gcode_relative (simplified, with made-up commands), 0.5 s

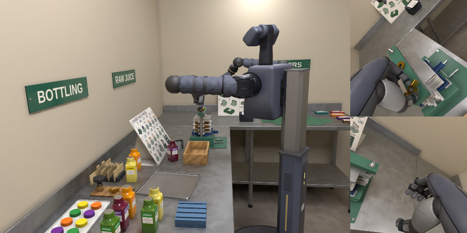R 500 -320 1167, 0 0 -100, 97 26 0, 52, tips 15 13 124, 21 80 125, 4 80 125, -13 81 122, -27 83 109. L 486 -16 1077, 1 0 -100, -34 94 -1, 6, tips 17 -31 124, 16 -60 125, 7 -45 63, -10 -43 56, -22 -42 51. Base. Camera -548 1422 1414, 64 -74 -21, -76 -65 -5

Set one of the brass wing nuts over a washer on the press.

T1 G91 G1 X0.0 Y0.0 Z0.0 A0.0 B0.0 C0.0 S52.1
T2 G91 G1 X0.1 Y-0.1 Z-0.7 A0.0 B0.0 C0.0 S12.0
T2 M100 (thumb) -0.7 16.7 3.8
T2 M100 (index) -1.7 -14.8 3.1
